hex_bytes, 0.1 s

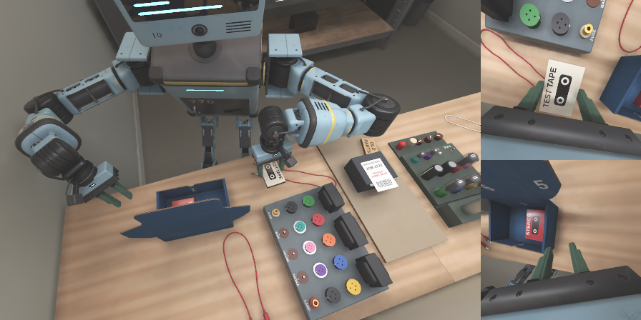R -378 636 242, 37 91 -17, -82 24 -51, 32. L 81 667 349, 6 99 -14, -95 1 -32, 63. Base. Camera 795, -3 86 50, 100 3 0

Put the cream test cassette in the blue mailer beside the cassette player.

800800800800800800B5F81892E8037F37F781E73B800800800
